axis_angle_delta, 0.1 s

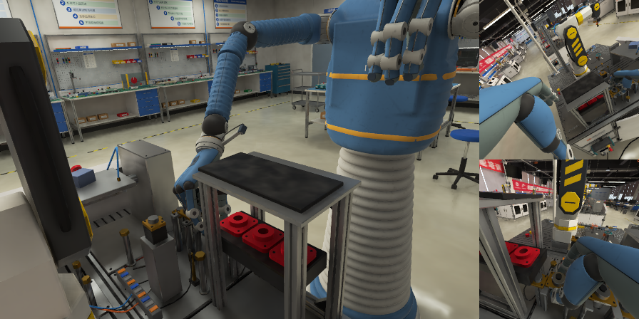R 911 -69 1042, 5 47 -88, 100 0 6, 24, tips 27 41 198, 27 111 200, 11 72 101, -19 69 90. L 687 293 1449, 0 0 -100, -100 0 0, 154, tips 27 17 196, 37 -167 198, 7 -168 200, -22 -169 194. Camera 1330 514 1498, -63 -69 -35, -72 69 -6

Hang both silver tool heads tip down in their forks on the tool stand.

right position: 0.1 -0.2 -0.1; rotation: 0.02 -0.80 -0.60 0.3; gripper: 0.9; thumb: 0.2 1.8 -0.4; index: 0.2 -1.8 -0.4; middle: 0.0 0.0 0.0; ring: 0.0 0.0 0.0
left position: 0.0 0.0 0.0; rotation: 0.81 -0.58 0.12 0.1
